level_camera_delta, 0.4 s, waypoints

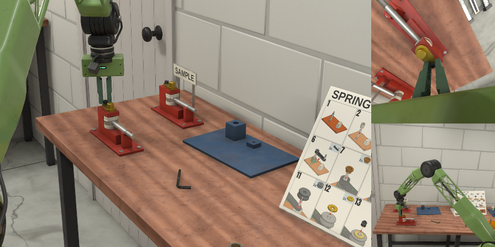R -225 575 1624, 0 100 0, -100 0 -8, 11. Base. Camera 666, 0 36 93, 100 0 0

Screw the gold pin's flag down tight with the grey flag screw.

R500500501500499500515 B500500500
